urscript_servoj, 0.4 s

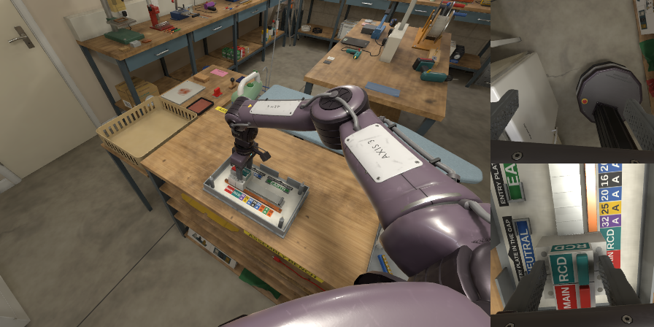R joints 86 18 -120 51 -63 16 92, 612 -206 957, 0 0 -100, -58 82 0, 54. L joints 5 128 -8 117 -69 32 132, 367 432 1220, 0 0 -100, 22 -98 0, 110. Torso joints 886. Base. Head -21 49. Camera 130 -26 1594, 61 -23 -75, -35 -94 0
servoj([1.5094, 0.3222, -2.0900, 0.8977, -1.0914, 0.2736, 1.6129]) # right
rq_move(129) # right
servoj([0.0819, 2.2308, -0.1337, 2.0472, -1.2040, 0.5611, 2.3003]) # left
rq_move(0) # left
set_torso([0.886])
set_base([0.000, 0.000, 0.0000])
set_head([-0.3594, 0.8505])

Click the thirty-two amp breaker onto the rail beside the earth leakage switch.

servoj([1.5630, 0.3524, -2.0663, 0.9547, -1.1429, 0.2708, 1.6174]) # right
servoj([0.0798, 2.2309, -0.1327, 2.0459, -1.2035, 0.5612, 2.3001]) # left
set_base([0.000, 0.000, 0.0002])
